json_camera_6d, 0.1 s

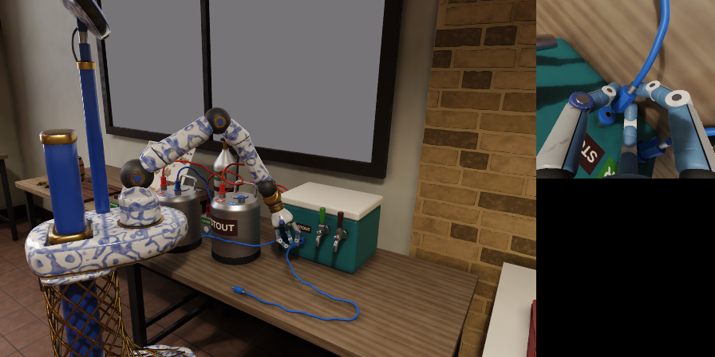R 100 259 1503, 42 90 12, -78 29 55, 22, tips 0 -15 150, 17 11 147, -13 16 147. Base. Camera 752, 1 -96 -26
{"arm": {"position": [0.100, 0.259, 1.503], "rotation": [-0.465, 0.321, -0.825, -0.781, 0.290, 0.553], "gripper": 0.022, "thumb": [0.000, -0.015, 0.150], "index": [0.017, 0.011, 0.147], "middle": [-0.013, 0.016, 0.147]}, "base": [0.000, 0.000, 0.000]}

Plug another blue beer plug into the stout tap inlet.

{"arm": {"position": [0.101, 0.259, 1.504], "rotation": [-0.477, 0.323, -0.818, -0.774, 0.286, 0.565], "gripper": 0.007, "thumb": [0.000, 0.020, 0.127], "index": [0.013, -0.009, 0.140], "middle": [-0.007, -0.011, 0.137]}, "base": [0.000, 0.000, 0.000]}
